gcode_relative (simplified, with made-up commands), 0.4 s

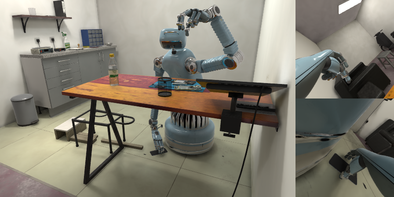R 299 -112 25, 4 -9 -100, 41 91 -6, 87, tips 16 69 128, 26 169 121, 6 175 121, -14 184 111, -33 162 97. L 599 400 1063, 50 4 -87, -86 -7 -50, 40, tips 16 -61 127, 26 -117 127, 7 -118 127, -9 -63 72, -20 -61 62. Camera 1383 1036 1067, -61 -72 -33, -76 65 -3

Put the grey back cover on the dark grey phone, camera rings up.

T1 G91 G1 X0.0 Y0.0 Z0.0 A0.0 B0.0 C0.0 S78.3
T1 M100 (thumb) 0.2 6.3 -2.0
T1 M100 (index) 0.1 2.1 -1.0
T1 M100 (middle) 0.0 1.8 -0.7
T2 G91 G1 X0.0 Y0.1 Z0.0 A0.0 B0.0 C0.0 S39.8
